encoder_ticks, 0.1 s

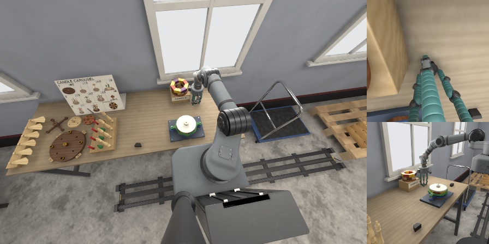R joints 29 -31 90 48 -13 49 -47, 665 -59 18, 0 0 -100, 59 -81 0, 53. Torso joints 903. Base. Camera 3 159 937, 46 -7 -89, -16 -99 0
2380,1691,3074,2595,1904,2601,1513,53,903,0,0,2048

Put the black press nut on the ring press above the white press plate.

2376,1699,3076,2589,1905,2610,1505,55,903,0,0,2048
